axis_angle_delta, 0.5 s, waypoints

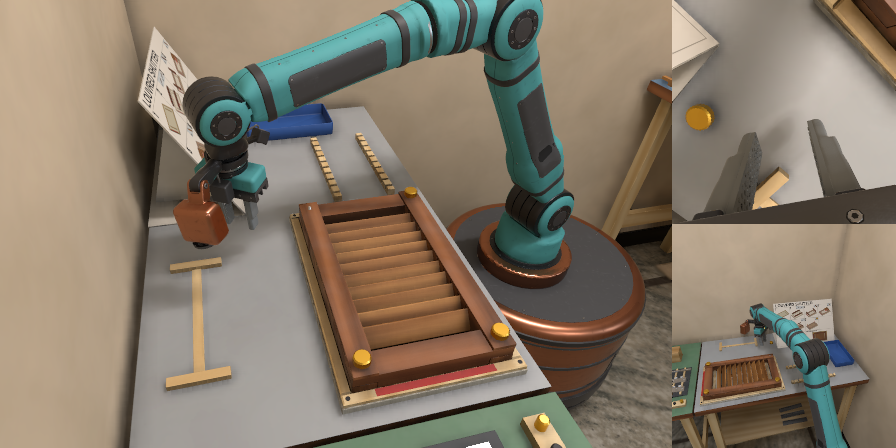R 846 252 66, -6 -10 -99, -88 48 0, 38. Camera 793 966 607, -13 -77 -62, -99 16 2

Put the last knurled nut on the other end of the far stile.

position: 6.1 -5.2 -1.4; rotation: -0.05 0.01 1.00 28.7
